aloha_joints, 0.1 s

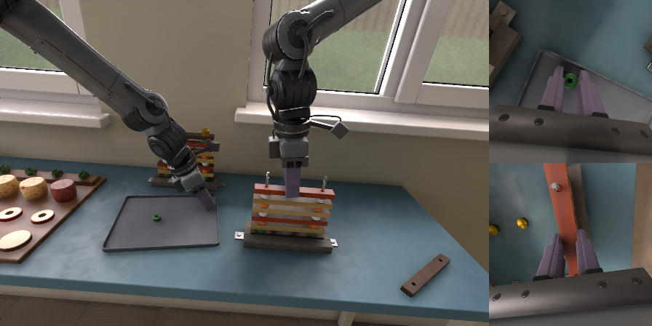R joints 82 -8 -125 101 -66 -12 109, 276 9 146, 0 -14 -99, -100 0 0, 21. L joints 47 51 -103 92 -19 -11 -130, 376 205 22, 18 -40 -90, -91 -42 0, 21. Torso joints 552. Base. Camera -188 110 429, 89 0 -45, 4 -100 6
[0.820, 0.885, -1.805, 1.604, -0.339, -0.198, -2.271, 0.23, 1.427, -0.133, -2.174, 1.758, -1.153, -0.201, 1.898, 0.22, 0.552, 0.000, 0.000, 0.000]

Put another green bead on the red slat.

[0.820, 0.885, -1.805, 1.605, -0.339, -0.198, -2.271, 0.00, 1.427, -0.133, -2.174, 1.758, -1.153, -0.201, 1.898, 0.38, 0.552, 0.000, 0.000, 0.000]
